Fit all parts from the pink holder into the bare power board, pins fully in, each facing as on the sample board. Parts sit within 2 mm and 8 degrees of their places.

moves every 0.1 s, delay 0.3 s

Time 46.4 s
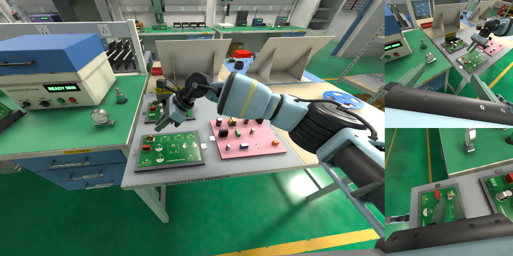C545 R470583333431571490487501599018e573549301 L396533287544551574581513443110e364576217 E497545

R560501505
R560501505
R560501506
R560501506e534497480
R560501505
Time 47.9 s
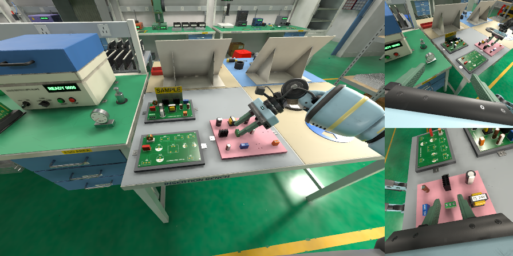C545 R545593340431571490487501599041e621555278 L396533287544551574581513443110e363576217 E497545

hold
R500504500
R500509500500500499500
R500512500
R500511500
R500507500
R500503500
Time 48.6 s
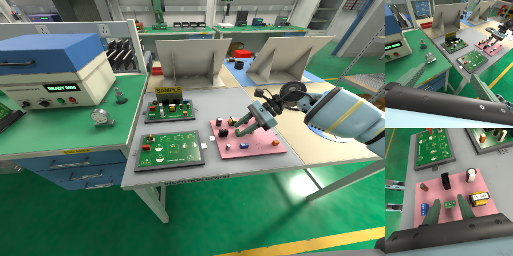C545 R545595340431572490487501599041e621556278 L396533287544551574581513443110e363576217 E497545

hold
hold
R500500500500500500460
hold
hold
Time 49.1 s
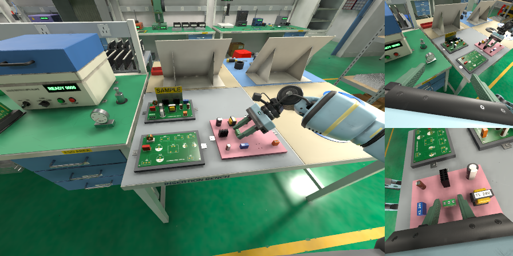C545 R545599340431572490487501599041e620557278 L396533287544551574581513443110e363576217 E497545

hold
hold
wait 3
R500488500
R498475499500501500500
R487462496501506500500e506482498
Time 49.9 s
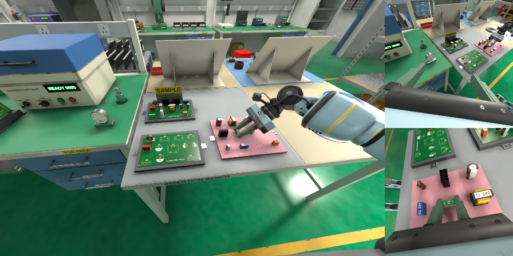C545 R545598340431572490487501599027e620557278 L396533287544551574581513443110e363576217 E497545

R474459492500512500500e507480497
R462471488500519500500e506482497
R452487486500524500500e503477500
R453496486500523501500e498473504
R460499486500520501500e492477508
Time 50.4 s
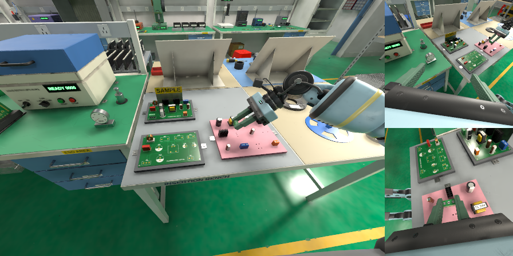C545 R537583338431572500500500600027e622550277 L396533287544551574581513443110e363576217 E497545

R464499487500519501500
R464500488500519500500
R464500488500519500500
R465500488500519500500
R464500487500519500500
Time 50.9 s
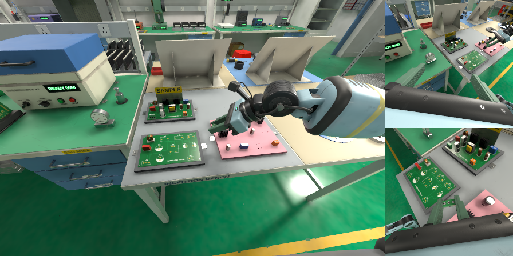C545 R515581330436572526538500592027e620539280 L396533287544551574581513443110e363576217 E497545

R458500486500522500500
R453500484500526501500e436502531
R449500482500528501500e420498528
R447499480500529500500
R446501479500530500500
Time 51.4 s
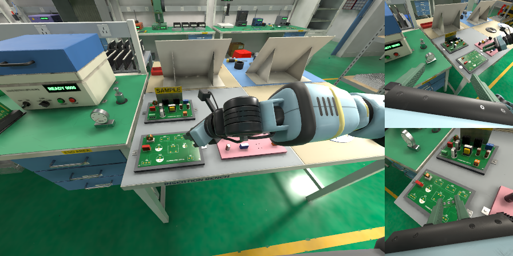C545 R494581322451573548569500572027e602538292 L396533287544551574581513443110e363576217 E497545

R446505478500530500500
R454513480501525500500e416508490
R467524484500518500500e440513487
R482527491500511500500
R494523497
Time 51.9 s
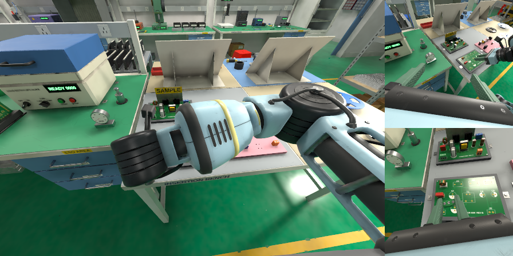C545 R466583311482572567596500526027e554539300 L396533287544551574581513443110e364576217 E497545

R500516500
R501509500
R500505499
R499503500
R500502500
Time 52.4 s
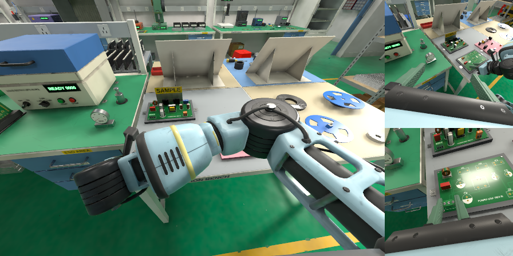C545 R459594308491572569599500513027e536545296 L396533287544551574581513443110e363576217 E497545

hold
R500500500
hold
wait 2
R500501500
R500502500
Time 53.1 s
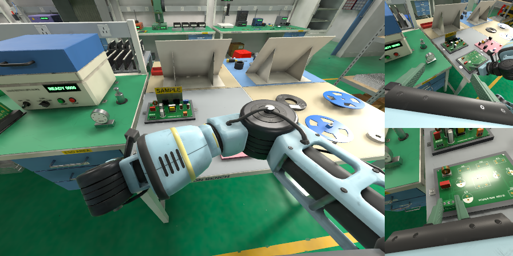C545 R459595308491572569599500513027e536546296 L396533287544551574581513443110e364576217 E497545

R500503500
hold
R500502500
R500502500
R500503500
R500504500
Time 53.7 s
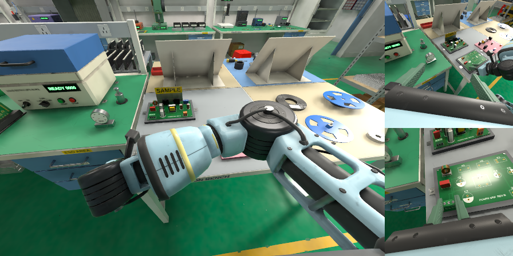C545 R459596308491572569599500513027e536547296 L396533287544551574581513443110e364576217 E497545

R500505500
R500507500
hold
hold
R501501500
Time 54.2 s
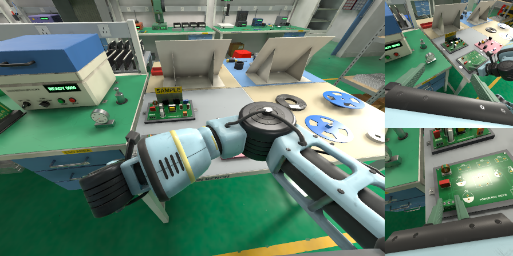C545 R459597308491571570599500513027e536547296 L396533287544551574581513443110e363576217 E497545

R500496500
R500495501
hold
hold
hold
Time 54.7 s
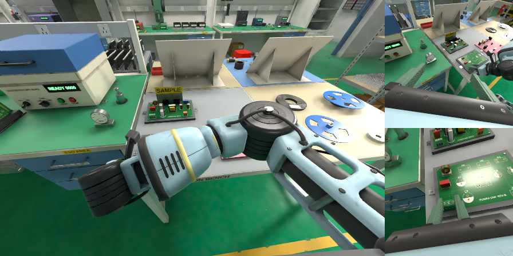C545 R459596308491572569599500513027e537547296 L396533287544551574581513443110e364576217 E497545

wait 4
R500501499
R501502499
hold
R500501500
R500502500
R500503500
R500504500
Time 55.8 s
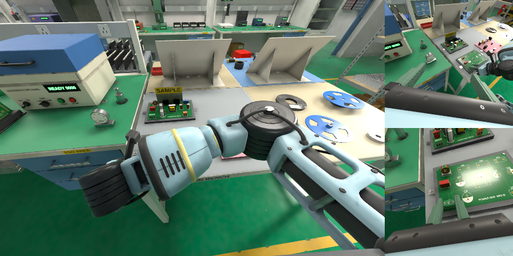C545 R459596308491572569599500513027e537547296 L396533287544551574581513443110e364576217 E497545

R500505500
R500505500
hold
R500502500
hold
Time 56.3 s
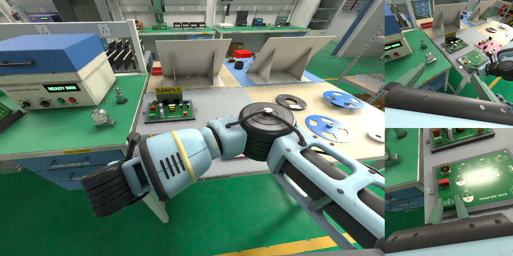C545 R459598308491572569599500513027e537548296 L396533287544551574581513443110e364576217 E497545

hold
R500502500500500500510
R500502500500500500507
hold
hold
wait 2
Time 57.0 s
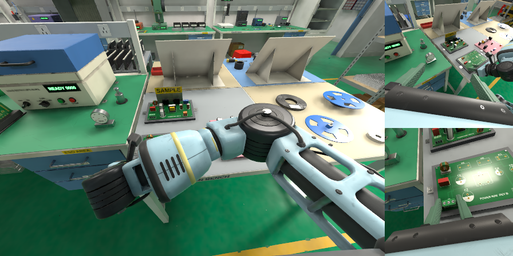C545 R459599308491572569599500513034e536548296 L396533287544551574581513443110e364576217 E497545

R500487500
R502473501
R514464507500501500500
R529463515500502500500e529477509
R544475523500503500500e545482511
R553490527500504500504e552492509
R556498529500505500500e555498506
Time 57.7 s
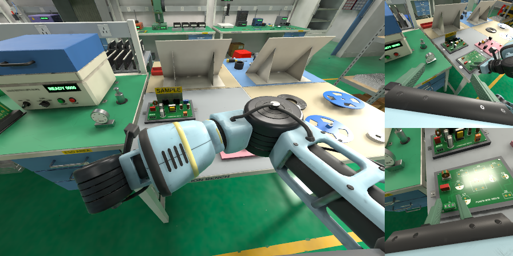C545 R463587310492572569599500512034e543541298 L396533287544551574581513443110e364576217 E497545

R556500529500505500500e556499502
R557501529500504500500e558500498
R557500529500504500500e557499494
R557500529500504500500e555499489
R557499529501505500500e551499486
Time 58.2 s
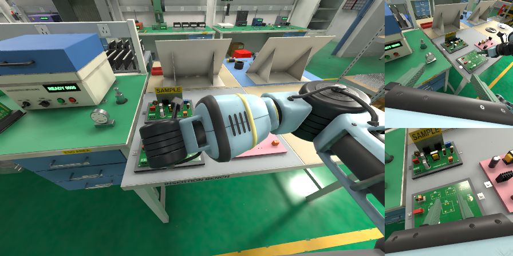C545 R489582324496572570600500505038e567538301 L396533287544551574581513443110e364576217 E497545

R557500529501505500500e550499483
R557502529500504500500e546501481
R557499529500504500500e542499479
R557500528500504500500e539502478
R556500529501504500500e534501478
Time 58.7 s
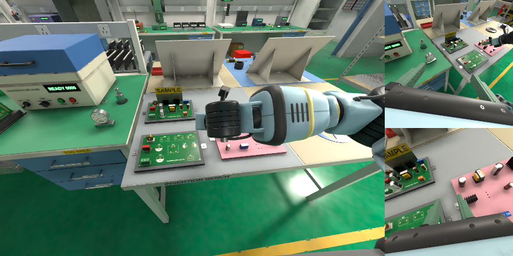C545 R519583340501571570600501498038e596538295 L396533287544551574581513443110e364576217 E497545

R555502528501504500500e529502479
R548506524501504500500e523504482
R538513518500503499500e516507487
R523516512500502499500e507508494
R511516506e504506497
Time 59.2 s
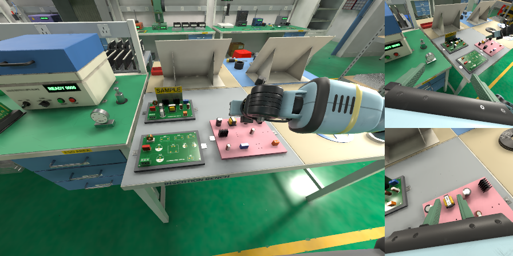C545 R552583357507571570599501490038e618539282 L396533287544551574581513443110e364576217 E497545

R503509502
hold
hold
hold
hold
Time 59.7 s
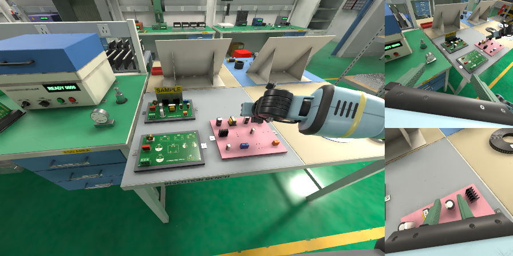C545 R561589361509571570599500487038e620541280 L396533287544551574581513443110e363575217 E497545

R499507500
R499514500
R500517500
R500515500
R500510500
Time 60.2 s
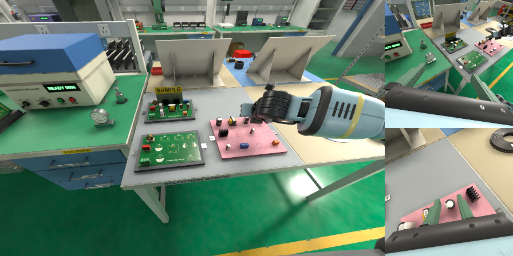C545 R561591361509571570599500487038e620542280 L396532287544551574581513443110e363575217 E497545

R500505500
hold
hold
R500500500500500500462
hold
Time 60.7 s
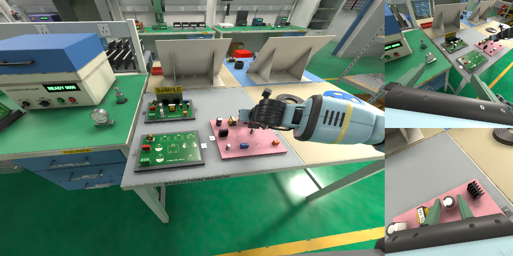C545 R560596361509571570599500487038e619545281 L396532287544551574581513443110e363575217 E497545

hold
hold
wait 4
R500488499
R498475499
R487463496500494500500e500482500
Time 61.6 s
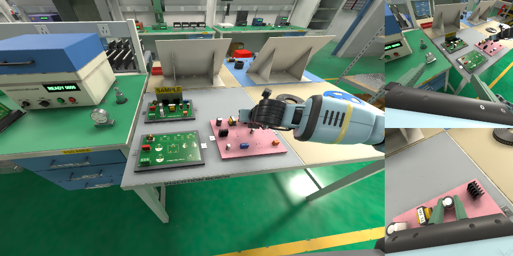C545 R560596361509571570599500487023e619545281 L396532287544551574581513443110e363575217 E497545

R472460491500487500500e500480500
R455471484500479500500e496487503
R441487479500473500500e493494506
R435496477500470501500e489498509
R434499477500469501500e486499511
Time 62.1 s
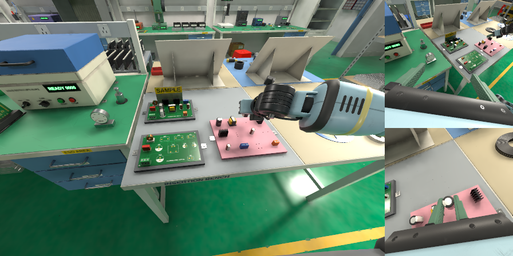C545 R555583359503570571600500496023e620539281 L396533287544551574581513443110e363576217 E497545

R434499476500469500500e483498513
R434499475500469500500e479499515
R435500474500469500500e475498516
R436500474500470501500e473498516
R436499473500470501500e468498517
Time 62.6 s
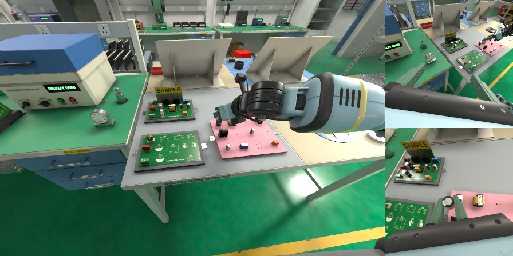C545 R521579347466571562587500548023e613537286 L396533287544551574581513443110e363576217 E497545

R437501473500469500500e464500517
R438502473500469500500e458503517
R441506474500471500500e457509515
R453516479500477501500e463516511
R469525486500484501500
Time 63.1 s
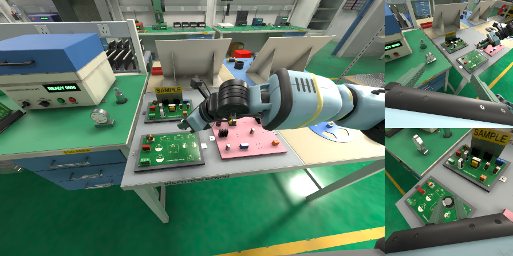C545 R487579332438571533547500588023e596536295 L396533287544551574581513443110e363576217 E497545

R485526493500492500500
R496521498
R500513500
R501508500
R501504500
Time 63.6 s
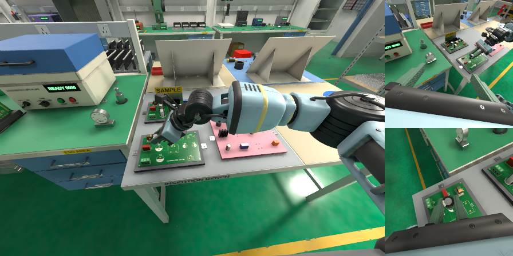C545 R465588322430571508512501599023e579543300 L396533287544551574581513443110e363576217 E497545

R500503500
hold
hold
hold
hold
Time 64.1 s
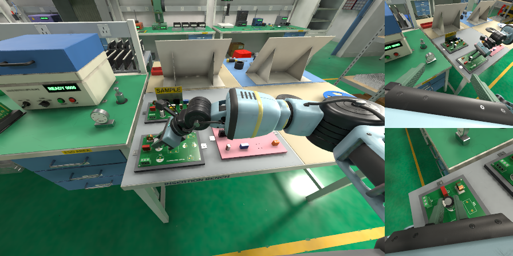C545 R465593322430571508512501599023e579546300 L396533287544551574581513443110e363576217 E497545

hold
R501501501
R501503501
R501504500
R501503500
R501503500
R500503500
R500503500
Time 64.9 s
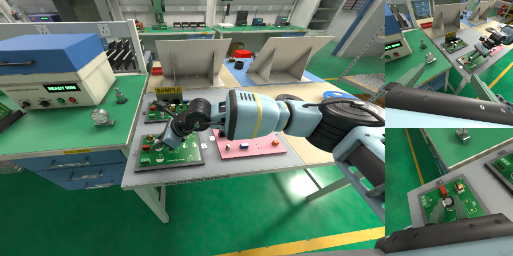C545 R466594322430571508512501599023e579547300 L396533287544551574581513443110e363576217 E497545

R500504500
R500505500
R500506500
hold
hold
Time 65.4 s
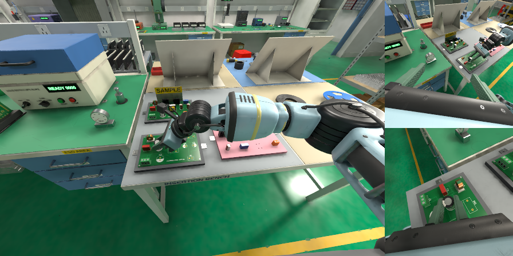C545 R466596322430570508512501599023e579548300 L396533287544551574581513443110e363576217 E497545

R500503500500500500510
R500503500500500500507
hold
R500499500
hold
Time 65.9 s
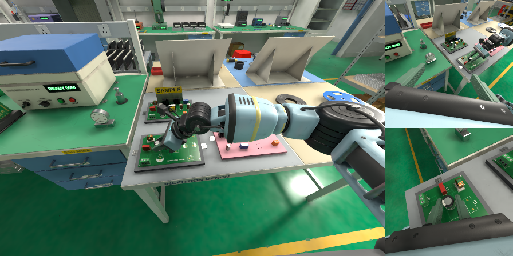C545 R466597322429570508512501599034e579548300 L396533287544551574581513443110e363576217 E497545

hold
hold
R501485500
R504471501
R521466505500498500500
R541470510500495500500
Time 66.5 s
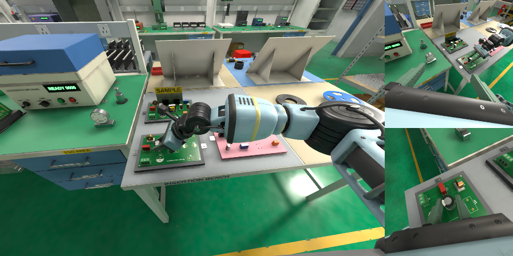C545 R466596322430570508512501599030e579548300 L396533287544551574581513443110e363576217 E497545

R557481514500493500500e543497487
R563494515500492500500
R565500515499492500500
R565501515499492499500
R565501516500492499500
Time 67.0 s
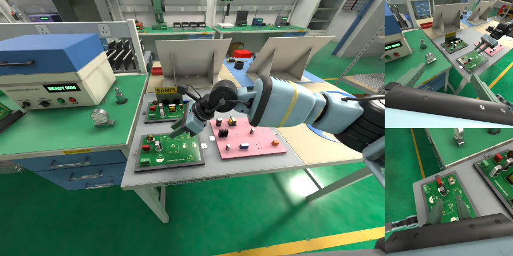C545 R485582327429570504505500600030e593543296 L396533287544551574581513443110e363576217 E497545

R563503515500493500500
R556509513500494500500e521505485
R546514511500494500500
R528517507
R513517504
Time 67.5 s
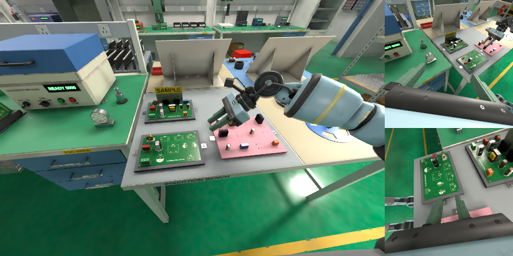C545 R519583335429570494492500600030e612548286 L396533287544551574581513443110e363576217 E497545

R504511501
R501504500500500499500
R500501500
hold
hold
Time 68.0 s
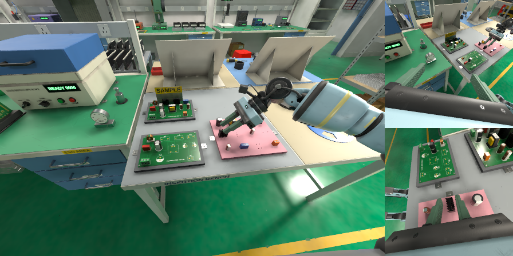C545 R529590338430570491487500599030e616552283 L396533287544551574581513443110e363576217 E497545

hold
R499506500
R499513500
R499516500499499500500
R500514500
R500510500500500500500
R500505500
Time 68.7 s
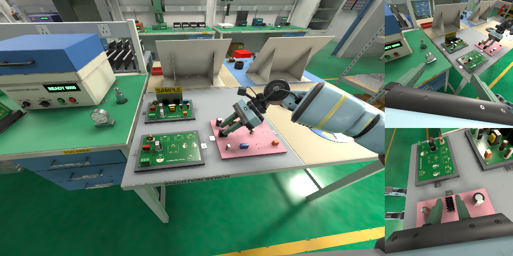C545 R529593338430571491487500599030e616553283 L396533287544551574581513443110e363576217 E497545

hold
hold
R501500500500500500470
hold
R500500500
